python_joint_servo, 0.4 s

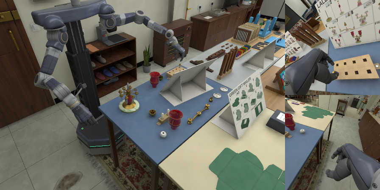R joints 65 48 -60 74 58 -63 10, 548 -360 153, 7 40 -91, 98 -20 -1, 24, tips 15 19 124, 15 74 125, 7 44 74, -10 40 66, -21 39 59. L joints 74 84 -112 53 106 -34 -11, 493 599 136, 0 0 -100, -97 -25 0, 12, tips 16 -28 124, 15 -67 125, 6 -44 74, -10 -40 66, -21 -39 60. Torso joints 644. Base. Camera 1230 -719 917, -52 58 -63, 75 66 0
right.servo_j([1.126, 0.831, -1.047, 1.295, 1.015, -1.092, 0.180])
right.gripper.move(0.024)
right.move_thumb(0.015, 0.019, 0.124)
right.move_index(0.015, 0.074, 0.125)
right.move_middle(0.007, 0.044, 0.074)
right.move_ring(-0.010, 0.040, 0.066)
right.move_little(-0.021, 0.039, 0.059)
left.servo_j([1.294, 1.468, -1.962, 0.933, 1.842, -0.585, -0.196])
left.gripper.move(0.012)
left.move_thumb(0.016, -0.028, 0.124)
left.move_index(0.015, -0.067, 0.125)
left.move_middle(0.006, -0.044, 0.074)
left.move_ring(-0.010, -0.040, 0.066)
left.move_little(-0.021, -0.039, 0.060)
torso.move(0.644)
base.move(0.000, 0.000, 0.000)

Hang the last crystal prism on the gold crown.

right.servo_j([1.128, 0.829, -1.048, 1.294, 1.015, -1.090, 0.178])
right.move_middle(0.007, 0.043, 0.074)
right.move_ring(-0.010, 0.040, 0.065)
right.move_little(-0.021, 0.040, 0.059)
left.servo_j([1.241, 1.383, -1.876, 0.709, 1.916, -0.638, -0.398])
left.move_index(0.016, -0.066, 0.125)
left.move_middle(0.006, -0.043, 0.074)
left.move_little(-0.021, -0.039, 0.059)
torso.move(0.645)
